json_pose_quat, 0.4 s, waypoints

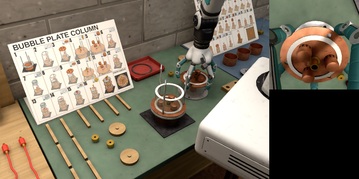R 416 -308 69, 0 0 -100, 96 -28 0, 123, tips 0 -68 147, 65 -21 147, 41 57 147, -41 57 147, -65 -21 147. Base. Camera 38 544 679, 51 -62 -60, -77 -64 0
{"arm": {"position": [0.416, -0.308, 0.069], "rotation": [0.002, -0.800, -0.599, 0.000], "gripper": 0.123, "thumb": [0.000, -0.068, 0.147], "index": [0.065, -0.021, 0.147], "middle": [0.041, 0.057, 0.147], "ring": [-0.041, 0.057, 0.147], "little": [-0.065, -0.021, 0.147]}, "base": [0.000, 0.000, 0.000]}

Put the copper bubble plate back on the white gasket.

{"arm": {"position": [0.415, -0.296, 0.187], "rotation": [0.001, -0.800, -0.599, 0.000], "gripper": 0.108, "thumb": [0.000, -0.064, 0.147], "index": [0.057, -0.019, 0.147], "middle": [0.037, 0.051, 0.148], "ring": [-0.037, 0.051, 0.148], "little": [-0.056, -0.018, 0.147]}}
